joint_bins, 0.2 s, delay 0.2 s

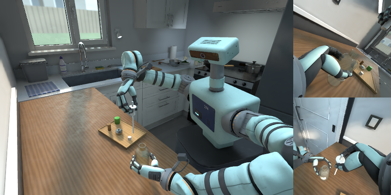R joints 107 40 -50 90 117 -83 79, 494 84 252, -27 42 -87, 84 54 -1, 12, tips 12 26 105, 18 50 105, 4 50 105. L joints -55 138 35 120 83 48 72, 472 149 79, 0 -99 -17, -100 0 0, 48, tips 13 -9 105, 18 -69 105, 3 -70 105. Torso joints 186. Base. Camera 585 565 525, -26 -87 -42, -96 28 2

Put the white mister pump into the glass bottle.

131 119 126 122 128 128 125 0 128 128 128 128 128 128 128 128 128 128 128 128 128 128 128 128 105 128 128 128 128 128 128 128 128 128 128 128 128 128
